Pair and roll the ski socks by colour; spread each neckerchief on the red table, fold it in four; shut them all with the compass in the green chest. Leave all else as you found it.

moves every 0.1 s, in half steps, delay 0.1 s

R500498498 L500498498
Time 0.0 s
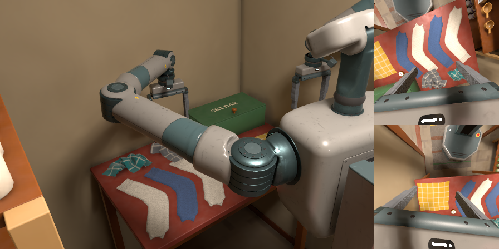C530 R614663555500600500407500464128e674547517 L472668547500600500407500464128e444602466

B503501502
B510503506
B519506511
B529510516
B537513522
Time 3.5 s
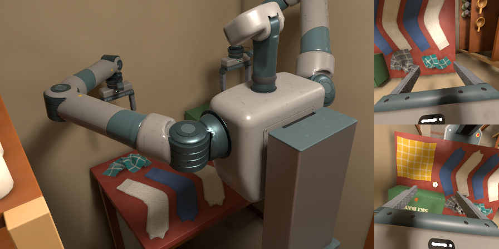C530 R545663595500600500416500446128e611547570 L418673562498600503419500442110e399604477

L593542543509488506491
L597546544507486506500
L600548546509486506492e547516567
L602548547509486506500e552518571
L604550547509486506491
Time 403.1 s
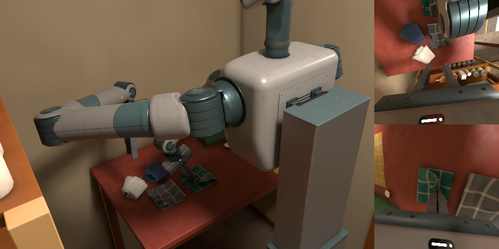C530 R489740543536590524425543450002e527637567 L432690524497599486553490416039e399612456

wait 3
R504500501
hold
hold
R502498498500500500510
R500498498500500502514
R499498496497500503500
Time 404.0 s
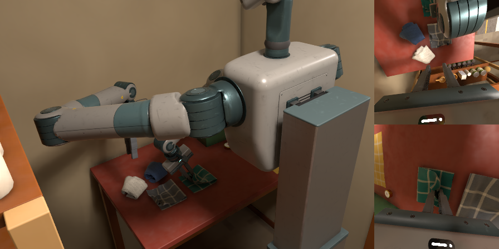C530 R490740544536590524425543450012e528637567 L432690524497599486553490416039e399612456

R497498495
R491498492495500505500
R486498489494500509500
R481500486491500512500
R477500483490500516500
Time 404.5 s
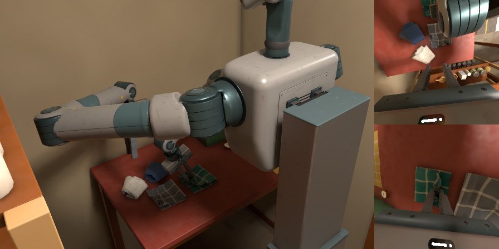C530 R488740542533592521423539449016e528637568 L432690524497599486553490416039e399612456

R477502483490500518500
R481498486490500518505
R486482489488500518500
R491462492488500516505
R497434495488500516500
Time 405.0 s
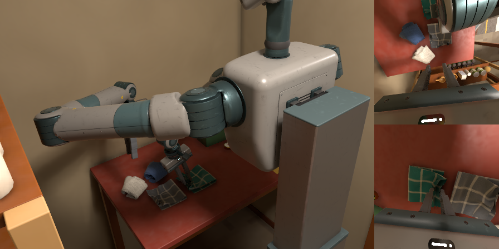C530 R483739539521597514420526446027e531636571 L432690524497599486553490416039e399612456

R498414498491500514503
R500408498491500514500
R500418498494500511500
R502444498494500507500
hold
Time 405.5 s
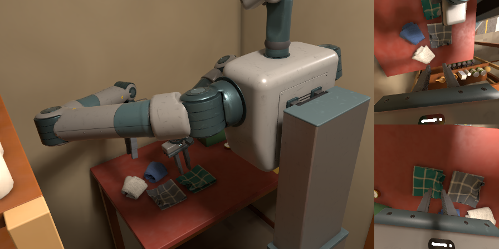C530 R482724539511599508418514445029e537627581 L432690524497599486553490416039e399612456

hold
hold
hold
R510494502500506500503 L513500495500498500500
R519488508502512502507 L523502491
R526480514502518502500 L532504486500496500500
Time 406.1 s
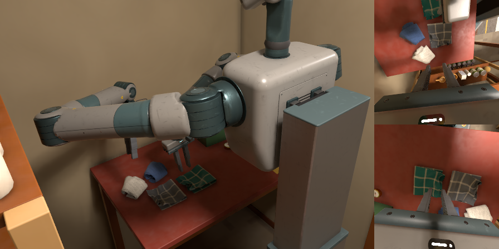C530 R482721539511599507418513445029e538625583 L432690524497599486553490416039e399612456

R531476517501522504511 L534504485502496500500
R533474519501524504500 L538506484502496498500
R537476520501528504516 L541506482502496498500
R537476520501528504500 L543508479502496498500
R539478521501530504504 L546508477502494498500
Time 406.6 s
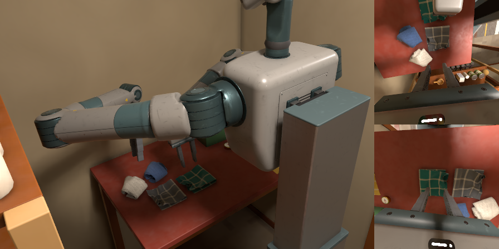C530 R488717542509599507410511459045e545623588 L438691521498599487555490417039e399614455

R540482523502530502500 L548510478502494498500
R544486524502532502506 L550510478502494498500
R545492526502532502500 L550508478502494498500
R549496527502534502507 L552508477502494498500e502510502
R553500530504536501500 L550510476503494497500e502510500
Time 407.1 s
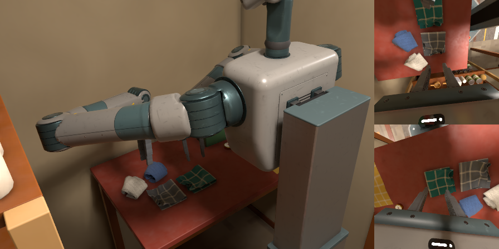C530 R496714547508600506403509480055e554622594 L447694516499599489558492419039e400617455

R557502531504538501508 L550510476503494497500
R562504534506542501500 L550510476502494498500
R566504537503544503508 L550510476502494498500
R569506540505546503500 L550510476502494498500
R571506540505546503508 L550510478
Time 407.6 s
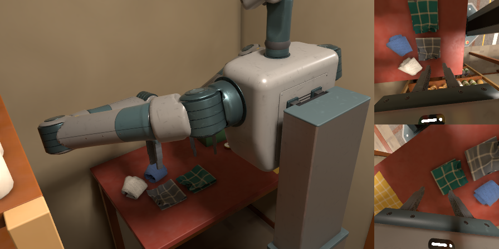C530 R506714553509599506400508504079e566623599 L456696512501600491561492421039e400620455

R573506540506546501500 L548508478502496498500
R571504540506546501508 L545508479502496498500
R571504540505546503500 L541508480502494498500
R567506539505544503506e577502513 L539508480
R566506537505542503500e576502510 L534506483502496498500
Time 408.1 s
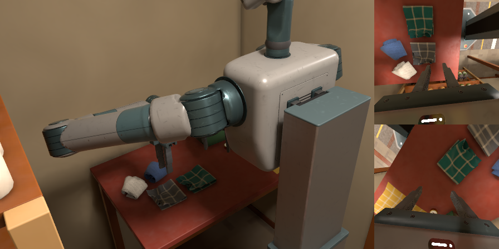C530 R521716562509599507408505540094e583624603 L466698507502600493564493424039e402624457

R562506534503540503506e570500507 L532504484502496498500
R557504531503536503500 L530504486
R551504527504534501503 L525504487
R544504524504528501500 L518502492500498498500
R537502520504524501500
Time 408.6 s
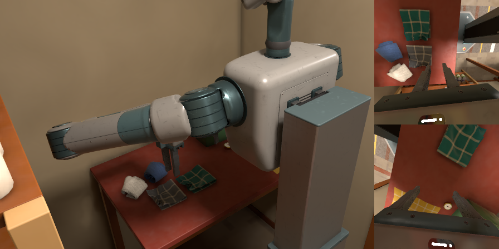C530 R533717570508599507423502564109e598625605 L473700504503600494566494425039e403627458

R526500514
R513500505502508500500
hold
hold
hold
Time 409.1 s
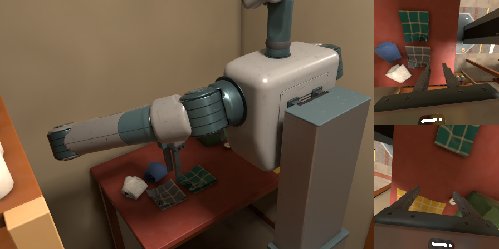C530 R538718573509599508430500572109e604625605 L474700504504600494567493426039e403627458

R502498498
B499504496
B498516484
B496533469
B495546457
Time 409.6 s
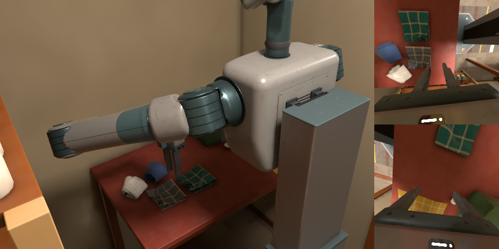C530 R540718571509599508433500574109e604625603 L473700505503600494565493424039e401627459

B494550453
B494546456
B495535466
B498518482
hold
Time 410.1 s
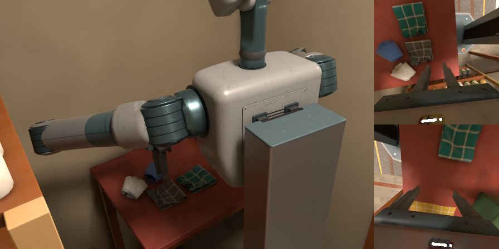C530 R537717558511599507444500583109e608625581 L462700501503600494553493416039e386627468

hold
hold
hold
R493496492500500500500
hold
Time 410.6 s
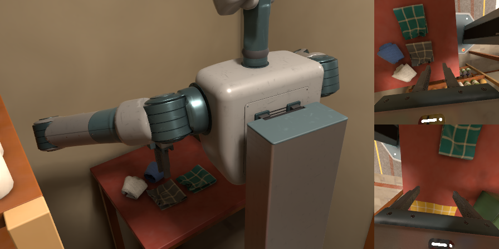C530 R540718559510599506444500583109e609625580 L464700503503600493553493415039e386627470

hold
hold
hold
R502498498
hold
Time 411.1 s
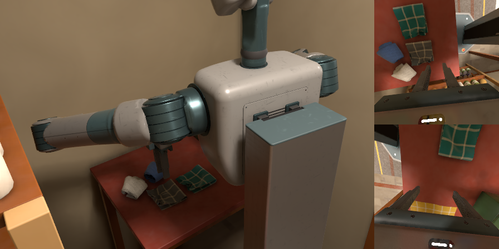C530 R539718559510599506444500583109e609625580 L463700503503600493553493415039e386627469

hold
R522508513
R545520528500500502503
R570532544
R585538553
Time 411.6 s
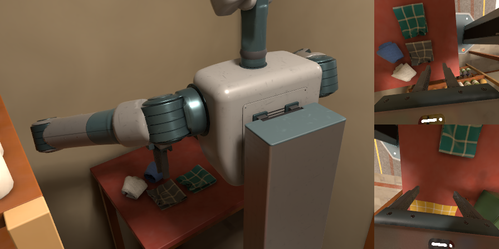C530 R542720562510599506444501583112e612625579 L463700503503600494553493415039e386627470

R591542561500500502500
R595544562
R593546561500500502500e578492472
R588546556500500502503e567492474
R573544549
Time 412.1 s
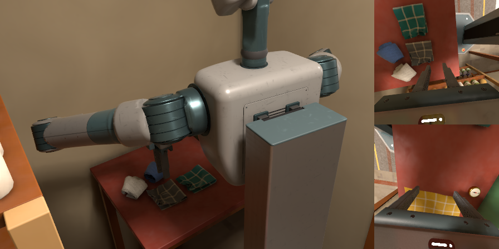C530 R561729574509599505444501583112e630624574 L463700503503600494553493415039e386627469

R559544537500500502500
R542544525499500504500
R529542518
R520540511
R513536507500500502500
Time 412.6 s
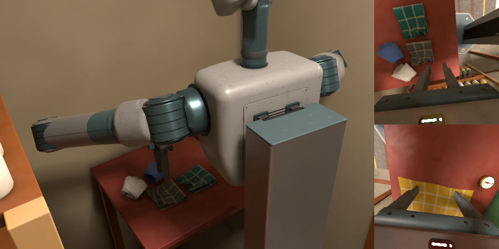C530 R571738581507600504444500583115e638625570 L463700503503600494553493415039e386627469

R505530503
R502522500
R500514500
R500510498
hold
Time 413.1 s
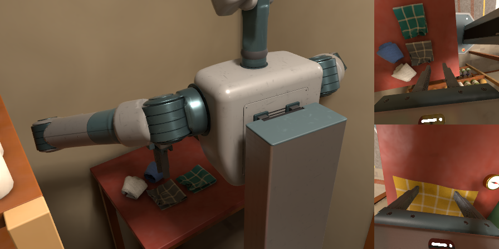C530 R572744582506600504444500583115e638628569 L463700503503600494553493415039e386627470

hold
hold
R500498498500500500497
R500498498500500500509
R499498496
hold
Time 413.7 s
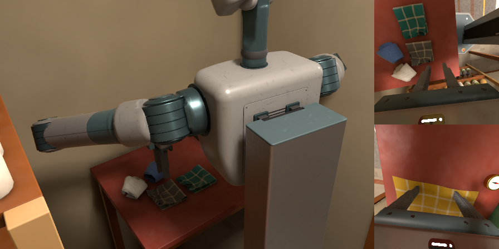C530 R572745582506600504444500583114e637628569 L463700503503600494553493415039e386627470

hold
hold
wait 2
R498498491
R495498485
R491498477
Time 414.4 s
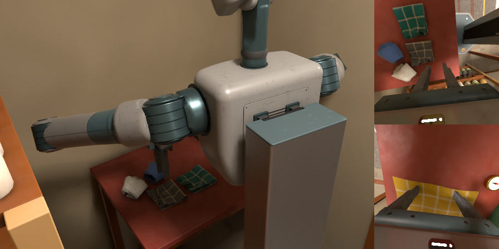C530 R572745581506600504444500583114e637629569 L463700503503600494553493415039e386627470

R487498473
R484498472
R480498471
R472498469
R461498465e469510512
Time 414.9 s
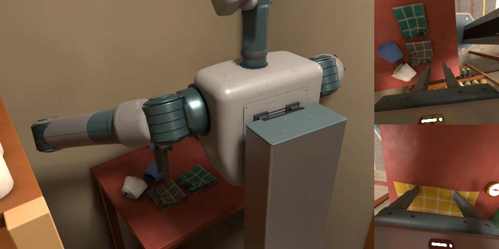C530 R569745576506600504444500583114e636630569 L463700503503600494553493415039e386627470

R452498459500500502500e460514514
R444498455
R444498457
R452498465500500502500
R468498477
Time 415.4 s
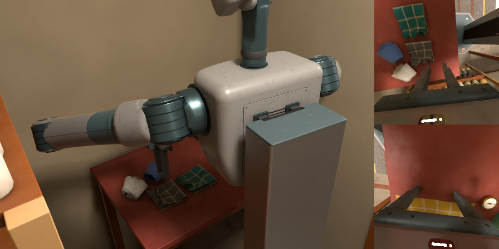C530 R559745568505600504444500583114e629633571 L463700503503600493553493415039e386627470

R485500486
hold
hold
hold
R502490498500508500494
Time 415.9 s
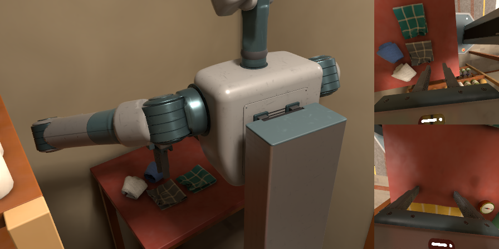C530 R556745566504600503444500583114e626635572 L463700503503600494553493415039e386627470

R502482498500516500486
R502472498500524500500
R502468500502528502492
R504466501502530502500
R504468501502532502492
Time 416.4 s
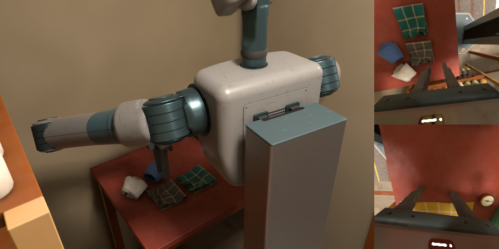C530 R556741566504600503454500589092e628634571 L463700503503600494553493415039e386627470

R506474501502532500500
R504480501502534500495
R506488501502536500500
R506494501502538500494
R509496504502540502500e507500495
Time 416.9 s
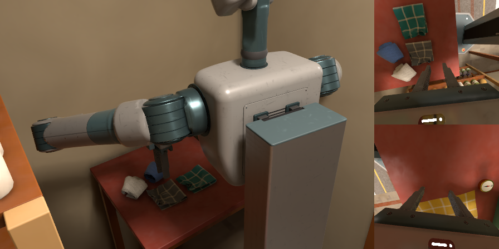C530 R557736567504600503478498598073e631633570 L463700503503600494553493415039e386627470

R511498504502542502494
R513498507502544502500
R513500507502546502495
R514498509502548502500
R516498510502550502495
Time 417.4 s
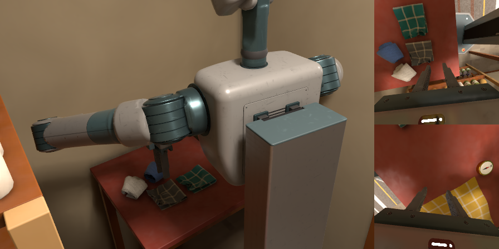C530 R560736569504600503509497600062e634634569 L463700503503600494553493415039e386627469

R518498512502552502500
R520500511502552502495
R520498512502550502500
R518498512502550502496
R518498512502548502500
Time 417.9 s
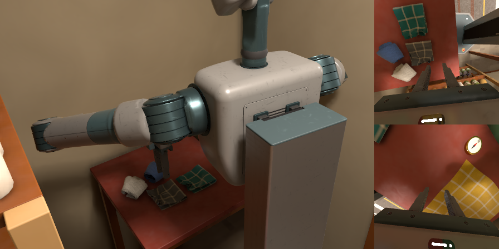C530 R563736571503600502541497591052e639635566 L463700503503600494553493415039e386627469

R518498510502548502496e514498493
R516498510502544502500
R516498510500542500500
R514498509500538500500
R515498507500534500495
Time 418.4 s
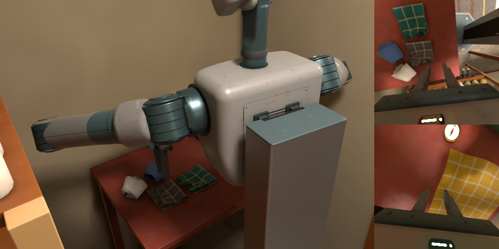C530 R567736574502600502571497570044e642635564 L463700503503600494553493415039e386627470

R511498504502530502500
R509498504502524502500
R505498503502516500500
R504498501500508500500
hold
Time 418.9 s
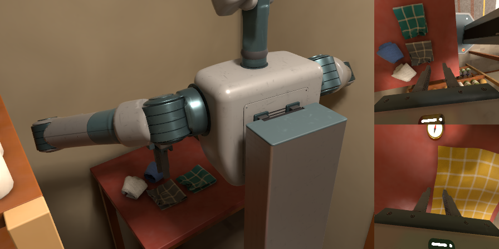C530 R569736575502600502583497556039e645635562 L464700503503600494553493415039e386627470

hold
hold
R500506498
R500514498
R500522498
R502524498
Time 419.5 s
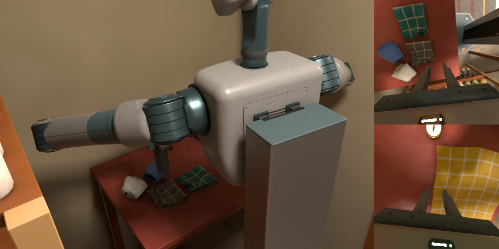C530 R569738575502600501583498556039e644635562 L463700503503600494553493415039e386627470

R500524498
R500524498
R500520500
R500518498
R500514498
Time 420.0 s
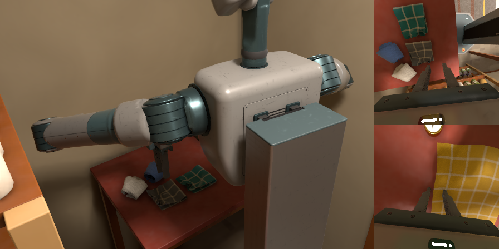C530 R569743576502600501583498556039e643638562 L463700503503600494553493415039e386627470

R500512498
R500508498
hold
hold
hold
R502498500500500500497
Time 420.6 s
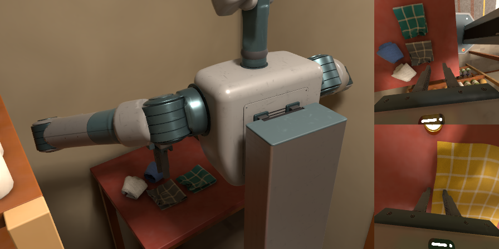C530 R569745576502600501583497556039e643639561 L463700503503600494553493415039e386627470

R506498501500500500493
R509498504
R509500504500500500496
R507500504
R505498503500500500495
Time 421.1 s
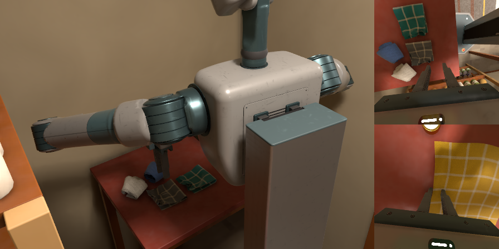C530 R570745576502600501583498556028e643639561 L463700503503600494553493415039e386627470

R505498503
R506500501500500500495
R506500501
R506500501500500500495
R506500501
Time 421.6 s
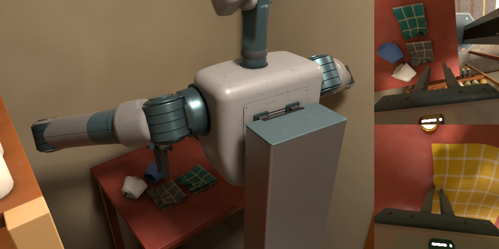C530 R571745577502600501583498556014e644638561 L463700503503600494553493415039e386627470

R506500501502500500496
hold
R504500501500500500497
hold
R502500500500500500505
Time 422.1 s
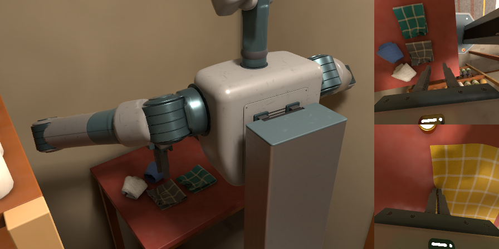C530 R572745578502600501583498556005e645638561 L463700503503600494553493415039e386627470

hold
R502500498500500500497
hold
hold
hold
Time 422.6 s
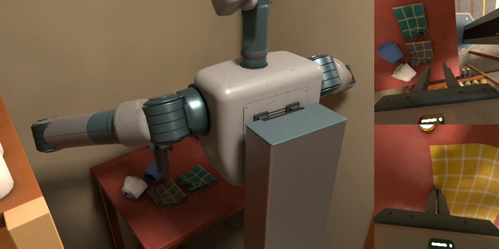C530 R572745578502600501583498556004e645638561 L463700503503600494553493415039e386627470

R502500498500502498495
hold
hold
R500500500500500500500
hold
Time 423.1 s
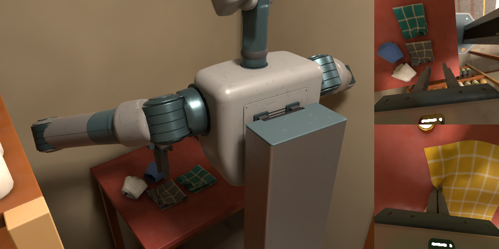C530 R573745578502600501583497555002e645638561 L463700503503600494553493415039e386627470

hold
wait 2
R495496493502500498500
R490492488
R483490482503500497500
R478488479503500497500e479502512
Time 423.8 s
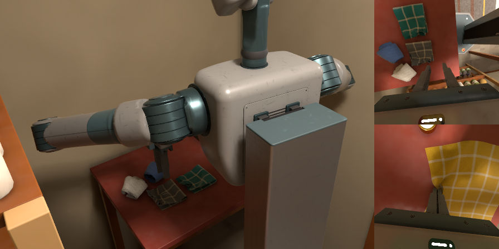C530 R572745577503600502583496555002e644638561 L463700503503600493553493415039e386627470

R473490476
R467492474
R459496471
R452496467
R449498462
